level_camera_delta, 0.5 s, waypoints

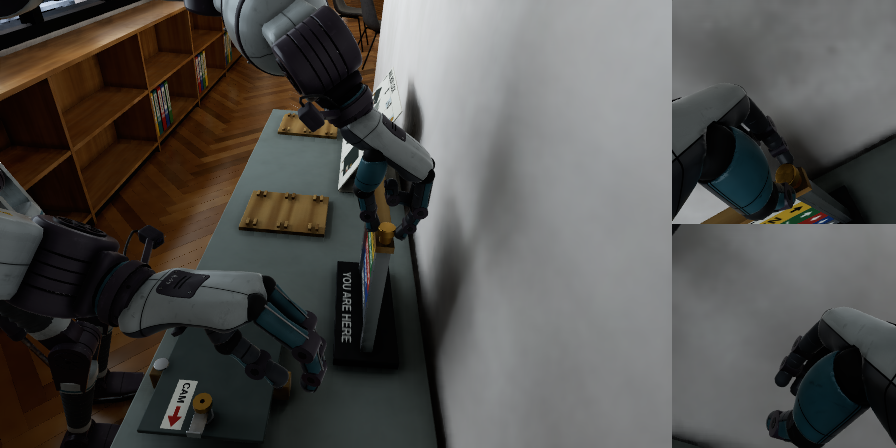R -20 388 273, 63 76 -17, 73 -65 -20, 29, tips 21 33 153, 30 83 154, 6 83 155. L 100 356 501, -1 100 0, -100 -1 3, 8, tips 16 -39 153, 28 -78 155, 9 -56 87. Base. Camera 663, 4 58 81, 100 -7 0

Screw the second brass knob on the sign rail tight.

R500500500500500500499t500500500i500500500 L500501500500500500492t491488499i508511498m500500499 B500500500
